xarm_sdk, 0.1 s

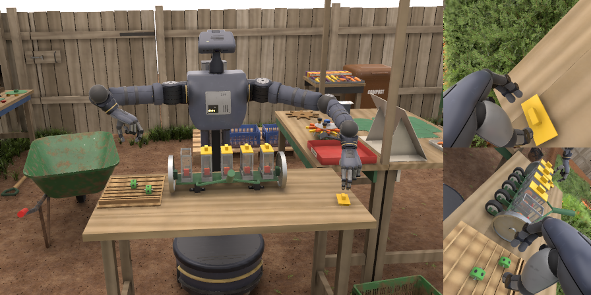R 422 -398 225, 0 0 -100, 3 100 0, 42, tips 15 18 124, 24 75 125, 6 75 125, -10 40 66, -21 39 60. L 642 450 71, 0 0 -100, -97 24 0, 50, tips 15 -14 124, 23 -79 125, 6 -79 126, -10 -40 66, -21 -39 60. Base. Camera 2091 -179 750, -94 9 -33, 10 99 -1
right.set_servo_cartesian([421.6, -398.5, 225.3, 180.0, 0.1, 178.1])
right.set_gripper_position(369)
right.move_thumb(14.7, 18.3, 124.3)
right.move_index(23.7, 74.8, 125.2)
right.move_middle(6.3, 75.1, 125.2)
right.move_ring(-10.2, 40.1, 65.9)
right.move_little(-21.1, 38.9, 59.5)
left.set_servo_cartesian([642.5, 450.4, 71.3, 179.9, 0.2, -104.1])
left.set_gripper_position(442)
left.move_thumb(14.8, -14.2, 124.4)
left.move_index(23.5, -79.1, 125.3)
left.move_middle(6.0, -79.0, 125.5)
left.move_ring(-10.0, -39.9, 66.0)
left.move_little(-21.4, -38.6, 59.9)
base.move(0.0, 0.0, 0.0)

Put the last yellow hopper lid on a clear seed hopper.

right.set_servo_cartesian([421.6, -398.7, 225.3, 180.0, 0.1, 178.1])
right.set_gripper_position(367)
right.move_thumb(14.8, 17.6, 124.3)
right.move_index(23.7, 74.7, 125.1)
right.move_middle(6.3, 74.9, 125.1)
right.move_ring(-10.3, 40.0, 65.9)
right.move_little(-21.4, 39.1, 58.8)
left.set_servo_cartesian([642.6, 450.4, 48.1, 179.9, 0.2, -104.1])
left.set_gripper_position(359)
left.move_thumb(14.8, -18.5, 124.4)
left.move_index(23.5, -74.8, 125.2)
left.move_middle(6.0, -74.0, 125.5)
left.move_ring(-10.0, -39.9, 65.6)
left.move_little(-21.2, -38.6, 60.0)
